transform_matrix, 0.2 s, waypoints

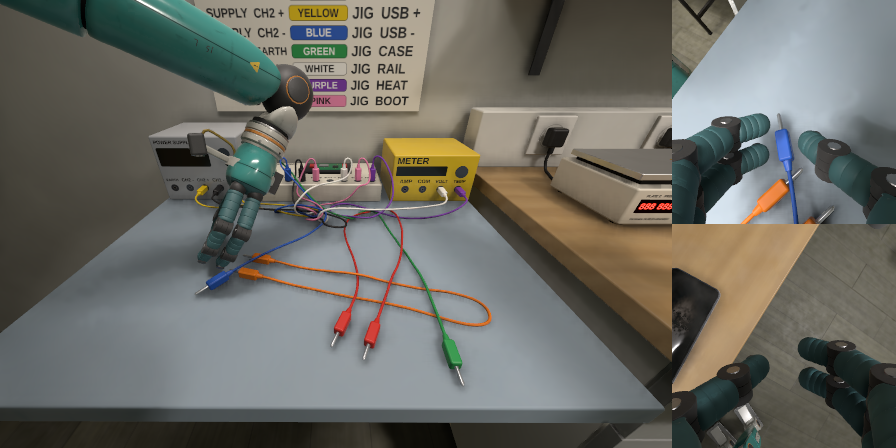R 451 -420 230, 14 -31 -94, -51 -84 20, 19, tips 0 -19 146, 12 18 147, -12 17 147. L 387 302 49, -63 16 -76, 54 79 -28, 19, tips 0 18 146, 12 -18 146, -12 -18 147. Base. Head 24 31. Camera 190 36 263, 78 35 -52, 41 -91 0
right matrix: 0.851 -0.507 0.139 0.451 -0.448 -0.838 -0.312 -0.420 0.274 0.203 -0.940 0.230; gripper: 0.019; thumb: 0.000 -0.019 0.146; index: 0.012 0.018 0.147; middle: -0.012 0.017 0.147
left matrix: -0.551 0.542 -0.634 0.387 0.590 0.791 0.163 0.302 0.590 -0.284 -0.756 0.049; gripper: 0.019; thumb: 0.000 0.018 0.146; index: 0.012 -0.018 0.146; middle: -0.012 -0.018 0.147
base: 0.000 0.000 0.000
head: 0.418 0.542

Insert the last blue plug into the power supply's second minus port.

right thumb: 0.000 -0.018 0.145; index: 0.012 0.017 0.146
left matrix: -0.546 0.549 -0.633 0.386 0.595 0.786 0.168 0.301 0.590 -0.285 -0.756 0.048; index: 0.012 -0.017 0.146
head: 0.415 0.544
